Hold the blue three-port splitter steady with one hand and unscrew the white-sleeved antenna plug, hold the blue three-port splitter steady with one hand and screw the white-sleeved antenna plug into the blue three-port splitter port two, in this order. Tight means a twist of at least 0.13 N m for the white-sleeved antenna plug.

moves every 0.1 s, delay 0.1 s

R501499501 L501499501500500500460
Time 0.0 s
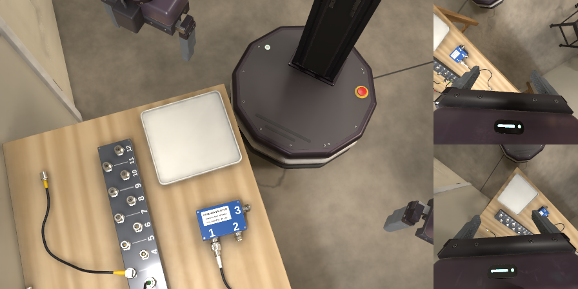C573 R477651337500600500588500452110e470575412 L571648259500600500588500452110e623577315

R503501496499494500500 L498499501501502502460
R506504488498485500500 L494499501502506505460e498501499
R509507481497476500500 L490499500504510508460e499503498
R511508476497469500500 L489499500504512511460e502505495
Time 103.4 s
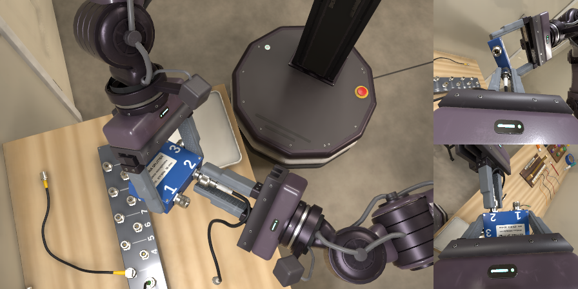C573 R488646280526578443453458422089e465586398 L495647282412509547531436570019e625631295

hold
hold
hold
L501498501502500499508
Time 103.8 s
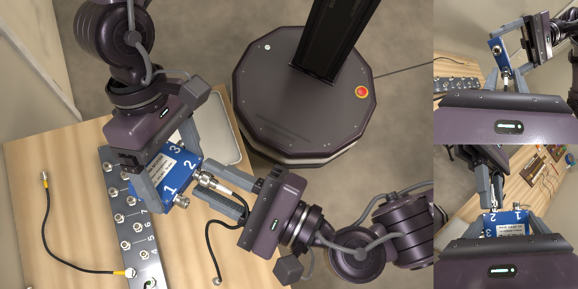C573 R488646280525578443453459422089e466586398 L495648283412509547531436570031e625631295

L502498500513499494500e497501500
L503499499525498486500
L505499498535497481500
L506499498540496478500
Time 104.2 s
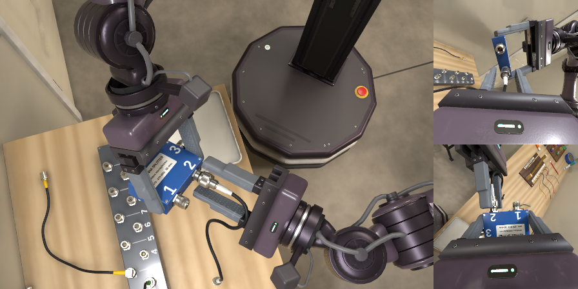C573 R488646279525578443453459422089e466586398 L495647282412509548523421557039e625631295

L507499498543496476500
L507498498544496476500
L509498497543496476500
L511498496543496476500
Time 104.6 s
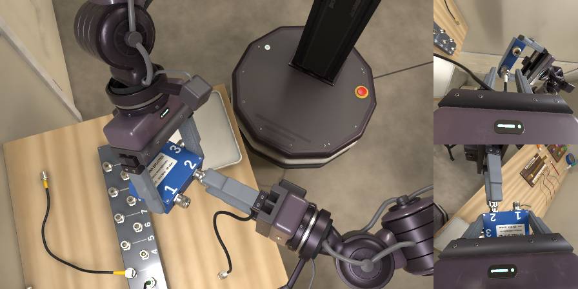C573 R488646280526578443453459422089e466586398 L498647281412508547489401497039e627636296

L513498495544496476500
L514498494543496477500
L516497493543496477500
R500498501499500500500 L519498492543496476500
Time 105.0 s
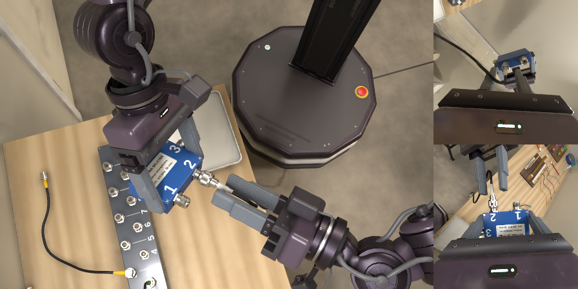C573 R488646280526578443453459422089e466586398 L503646278412508548459434437039e628640297

L525497489538496479500
L531495485531497483500
L535494479518499490500
L536492475506500497500
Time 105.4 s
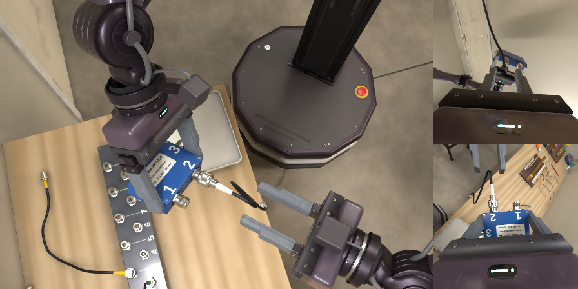C573 R488646280526578443453458422089e465586398 L516645271412508547453498412039e633641298

L530490473
L522489475
L511492485
L503496496
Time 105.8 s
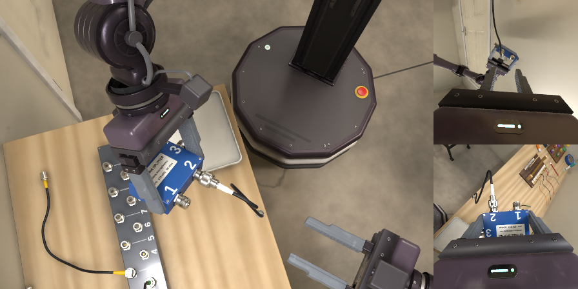C573 R488646279525578443453458422089e465586398 L528641259412508547453500412039e633633296

hold
hold
hold
hold
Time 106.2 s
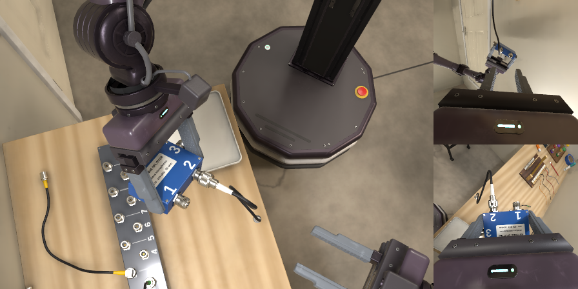C573 R488646280525578443453458422089e465586398 L528641258412508548452500412039e633633296

L500500503
hold
hold
L500499503
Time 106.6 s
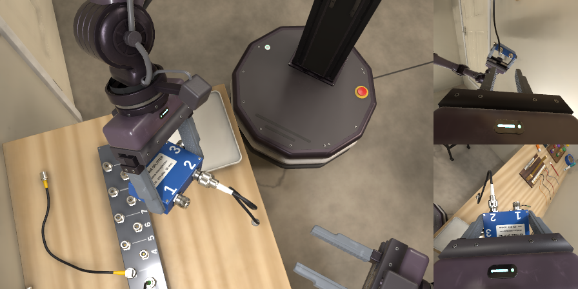C573 R488646279525578443453458422089e465586398 L528641259412508547452500412039e633633296

hold
hold
hold
hold
